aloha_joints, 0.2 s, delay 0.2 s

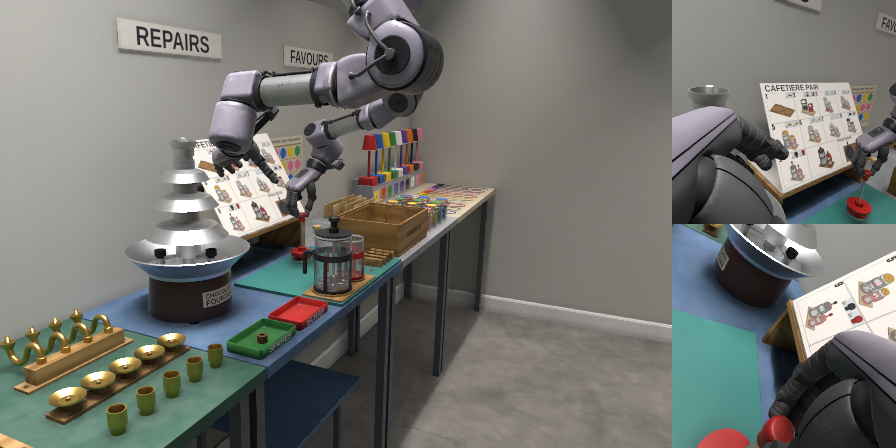R joints -6 25 77 65 -62 -81, 344 -364 165, 0 0 -100, 50 87 -1, 15, tips 14 32 123, 22 62 125, 5 61 124, -12 42 56, -27 39 52. L joints -45 6 131 68 -55 -30, 200 82 361, -6 -73 -68, -92 31 -25, 96, tips 15 10 124, 26 -103 125, 5 -104 125, -16 -104 121, -39 -101 104. Torso joints 767. Base. Camera -454 1042 513, 43 -88 -23, -90 -44 1
[-0.785, 0.097, 2.285, 1.195, -0.956, -0.518, 1.00, 0.015, 0.010, 0.124, 0.026, -0.103, 0.125, 0.005, -0.104, 0.125, -0.016, -0.104, 0.121, -0.039, -0.101, 0.104, -0.101, 0.442, 1.339, 1.133, -1.076, -1.421, 0.15, 0.014, 0.032, 0.123, 0.022, 0.062, 0.125, 0.005, 0.061, 0.124, -0.012, 0.042, 0.056, -0.027, 0.039, 0.052, 0.767, 0.000, 0.000, 0.000]

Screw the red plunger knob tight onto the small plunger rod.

[-0.786, 0.097, 2.289, 1.191, -0.956, -0.513, 1.00, 0.015, 0.010, 0.124, 0.026, -0.104, 0.125, 0.005, -0.104, 0.125, -0.016, -0.104, 0.121, -0.040, -0.101, 0.104, -0.296, 0.304, 1.507, 0.576, -0.609, -0.429, 0.00, 0.020, 0.071, 0.103, 0.020, 0.041, 0.116, 0.005, 0.040, 0.114, -0.012, 0.042, 0.056, -0.027, 0.039, 0.052, 0.767, 0.000, 0.000, 0.000]
